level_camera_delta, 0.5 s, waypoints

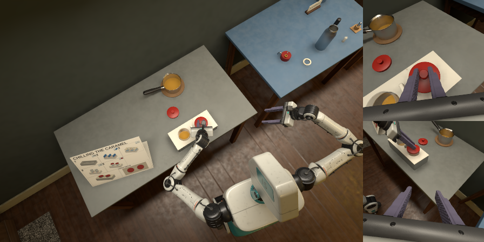R 379 1365 486, -63 75 21, 31 0 95, 64. L 6 1509 511, -2 73 68, 100 0 3, 24. Base. Camera 1630, -8 94 33, 100 8 0

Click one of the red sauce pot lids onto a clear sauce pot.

R500500500500501500500 L500501500500500500476 B500500500
